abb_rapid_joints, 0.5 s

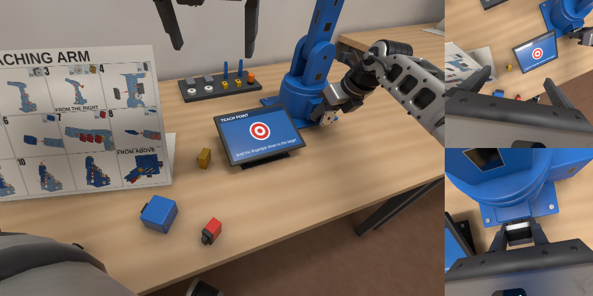R joints 81 -2 -63 25 -109 70 -21, 674 -27 54, 29 30 -91, 70 -71 -1, 42. L joints 128 48 -92 110 -74 99 -110, 410 191 292, 31 3 -95, 13 -99 1, 110. Torso joints 219. Base. Head 25 45. Camera 114 34 395, 64 30 -71, 42 -91 0
T_ROB_R: MoveAbsJ [81.4,-2.2,-63.5,25.3,-108.7,70.5,-21.1], vmax, fine, tool0;
T_ROB_R: g_MoveTo 41.7;
T_ROB_L: MoveAbsJ [128.1,48.0,-92.2,110.2,-74.1,98.8,-110.0], vmax, fine, tool0;
T_ROB_L: g_MoveTo 110.0;
Set_torso [219.2];
Set_base [0.0,0.0,0.0];
Set_head [25.1,45.0];

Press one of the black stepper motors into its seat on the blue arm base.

T_ROB_R: MoveAbsJ [85.1,-10.1,-61.9,8.6,-107.2,67.8,-29.3], vmax, fine, tool0;
T_ROB_R: g_MoveTo 30.1;
T_ROB_L: MoveAbsJ [128.0,48.0,-92.3,110.1,-74.2,98.7,-110.2], vmax, fine, tool0;
Set_base [-0.2,-0.1,0.0];
